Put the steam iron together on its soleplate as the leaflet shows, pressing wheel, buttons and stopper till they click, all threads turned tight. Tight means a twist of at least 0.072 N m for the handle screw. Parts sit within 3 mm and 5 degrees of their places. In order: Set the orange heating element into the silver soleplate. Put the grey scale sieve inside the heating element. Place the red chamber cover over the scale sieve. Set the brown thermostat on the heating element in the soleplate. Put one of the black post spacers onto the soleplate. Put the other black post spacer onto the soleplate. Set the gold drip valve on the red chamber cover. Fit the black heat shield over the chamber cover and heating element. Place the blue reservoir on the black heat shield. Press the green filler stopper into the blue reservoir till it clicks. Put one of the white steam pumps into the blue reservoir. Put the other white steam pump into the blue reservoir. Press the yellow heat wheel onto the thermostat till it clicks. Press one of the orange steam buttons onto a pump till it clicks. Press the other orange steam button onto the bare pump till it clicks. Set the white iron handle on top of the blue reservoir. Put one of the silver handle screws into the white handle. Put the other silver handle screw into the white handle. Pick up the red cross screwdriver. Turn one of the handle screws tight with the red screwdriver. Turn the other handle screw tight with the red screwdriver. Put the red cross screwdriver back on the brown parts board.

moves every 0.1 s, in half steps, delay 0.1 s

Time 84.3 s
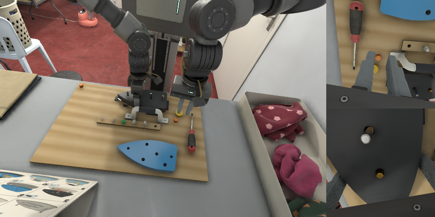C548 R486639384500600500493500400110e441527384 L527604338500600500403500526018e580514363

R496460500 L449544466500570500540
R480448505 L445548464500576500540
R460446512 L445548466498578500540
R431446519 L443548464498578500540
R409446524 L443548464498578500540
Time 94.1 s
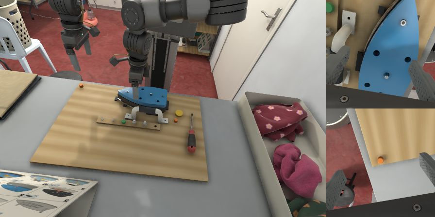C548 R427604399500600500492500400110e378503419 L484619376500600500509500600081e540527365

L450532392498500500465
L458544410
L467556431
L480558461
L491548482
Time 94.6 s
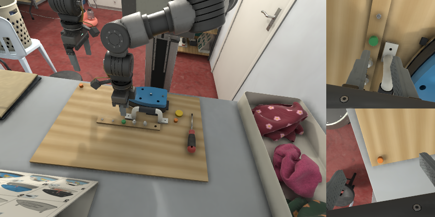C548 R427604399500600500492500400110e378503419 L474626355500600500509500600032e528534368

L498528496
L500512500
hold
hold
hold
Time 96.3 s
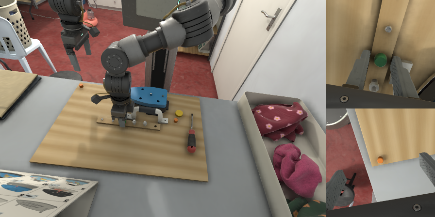C548 R427604399500600500492500400110e378503419 L473641351500600500509500600032e525544370

hold
hold
hold
L500488500
L500466500
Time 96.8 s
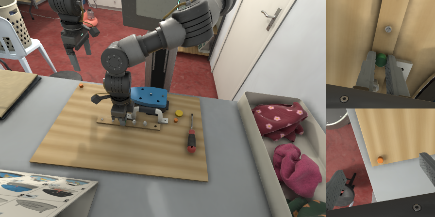C548 R427604399500600500492500400110e378503419 L473641351500600500509500600016e525544370

L500442500
L502428502
L502420502
L504418502
L516426511
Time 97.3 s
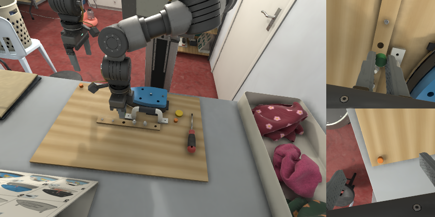C548 R427604399500600500492500400110e378503419 L473628352500600499509501600016e527535369

L543444526
L570468543e579462473
L594488556
L607502566
L611508570
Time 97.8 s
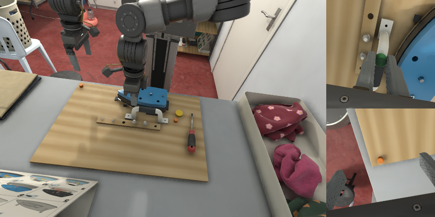C548 R427604399500600500492500400110e378503419 L487617360500600499509501600016e541524365

L601514564
L588520556
L564528541
L539536524
L516534511
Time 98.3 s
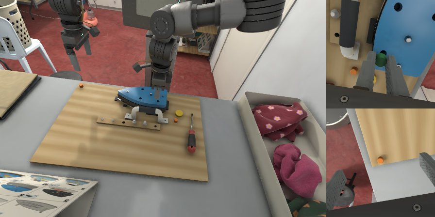C548 R427604399500600500492500400110e378503419 L507621373500600499509501600016e560526360

hold
hold
hold
hold
L500502500
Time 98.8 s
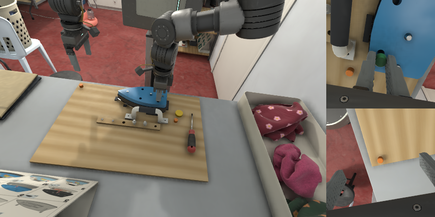C548 R427604399500600500492500400110e378503419 L508624374500600500509500600016e561529359

L498506500
L498510500
L498510500
L500510500
L500512500
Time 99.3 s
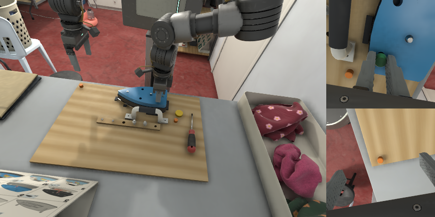C548 R427604399500600500493500400110e378503419 L508626374500600500509500600016e560530359

L500512500
L500508500
L500504500
hold
hold
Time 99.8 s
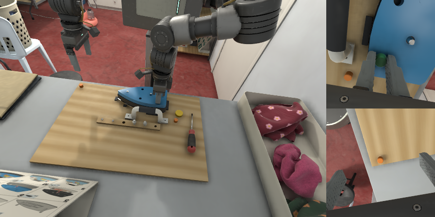C548 R427604399500600500493500400110e378503419 L508628374500600500509500600016e560532359

hold
L500508500
L500514502
L500518502
L500520502
L500520502502500500500
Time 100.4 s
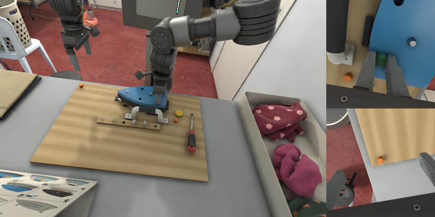C548 R427603399500600500492500400110e378503419 L508629374500600499509501600016e560533359

hold
L502520502
hold
hold
L502524502
L502526502
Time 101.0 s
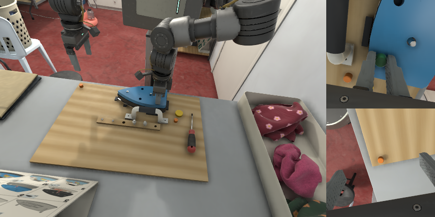C548 R427604399500600500493500400110e378503419 L508629374500600500509500600016e560533359

L500526502
hold
hold
L500516502
L500508502
L500502502
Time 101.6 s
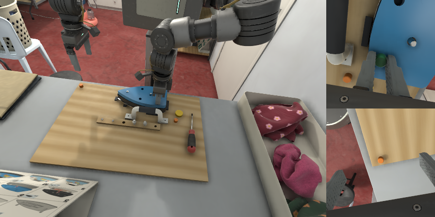C548 R427604399500600500493500400110e378503419 L508629374500600501509499600016e560534359

L500496502500500500512
L500494502
hold
hold
L500496500
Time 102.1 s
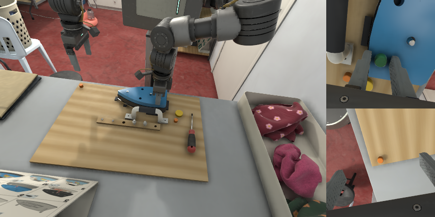C548 R427603399500600500492500400110e378503419 L508628374500600501509499600028e560533359

L500480500e502476502
L500462498500496500500
L494448488500478500500
L487448475500456500497
L480464463500436500500
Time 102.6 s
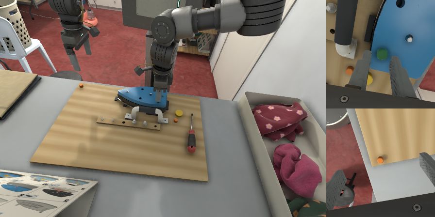C548 R427603399500600500492500400110e378503419 L507621373500600500500500600028e561528360

L478484455500422500500e482478507
L474498453500418500500e480484505
L474500451498416500497
L474502453500416500500
L476504451500416500500
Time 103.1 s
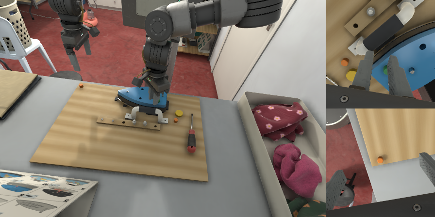C548 R427604399500600500492500400110e378503419 L501618362500600500441500580022e558524361

L476508451500416500500e472510503
L476516453498418500500e472508503
L478538459498428500500e466522503
L483558471500444500500e474546499
L491562482500468500500
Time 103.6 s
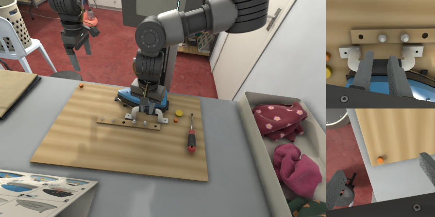C548 R427603399500600500493500400110e378503419 L496621352500600500405500533022e552528361

L498548492
L502526498
hold
hold
hold
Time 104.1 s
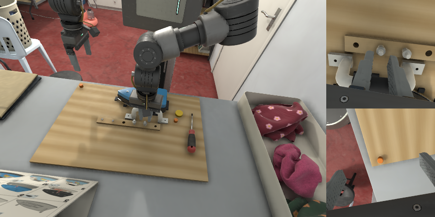C548 R427604399500600500493500400110e378503419 L495631350500600500402500519022e549535361

hold
L500516500
L500532500
L500538502
L500530500
